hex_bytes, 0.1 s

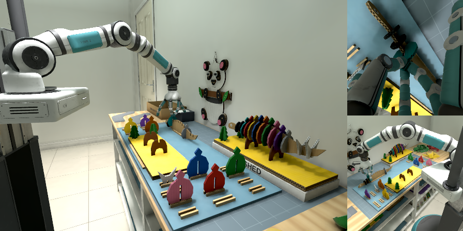R -9 257 1161, 0 100 -2, 39 -2 -92, 2, tips 0 -8 146, 100 -32 140, 5 8 146, -6 8 146, -89 -29 145. Base. Camera 371, 0 22 97, 100 1 0

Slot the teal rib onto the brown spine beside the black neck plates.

8027FC81D800800800F68800800800800800800800800800800800800800800800800800800
